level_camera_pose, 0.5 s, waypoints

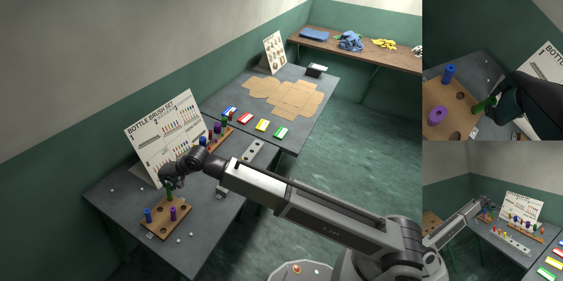R -119 768 582, 0 100 0, -91 0 42, 0, tips 16 35 121, 17 66 123, 6 34 81, -8 30 74, -17 31 64. Base. Camera 874, 4 66 75, 100 -6 0
R470692396500600500409500542000t500500500i500500500m500500500r500500500l500500500 B500500500

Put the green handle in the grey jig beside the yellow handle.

R484672406500600501411500545000t502516494i501483496m501498492r500498493l501500495
